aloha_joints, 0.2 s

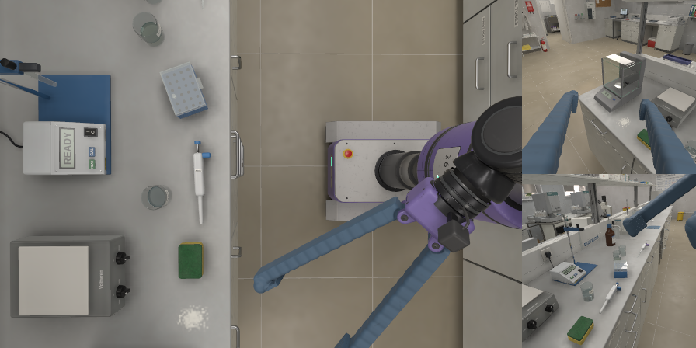R joints 5 2 146 102 48 45, 586 248 422, 55 68 -49, 72 -68 -12, 150. Torso joints 278. Camera 670 3 1028, -2 1 -100, -100 0 2
[0.089, 0.033, 2.548, 1.783, 0.831, 0.780, 0.79, 0.278]

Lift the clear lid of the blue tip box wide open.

[0.172, 0.079, 2.511, 1.709, 0.848, 0.792, 0.60, 0.278]
